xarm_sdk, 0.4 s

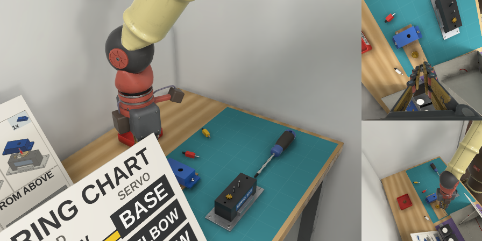R 643 139 102, 0 0 -100, -90 44 0, 9. Camera 238 565 613, 49 -68 -55, -83 -56 -5
arm.set_servo_cartesian([643.1, 138.6, 102.2, -180.0, 0.1, -116.3])
arm.set_gripper_position(58)

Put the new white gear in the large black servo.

arm.set_servo_cartesian([563.6, 88.6, 108.1, -180.4, -0.2, -106.1])
arm.set_gripper_position(0)
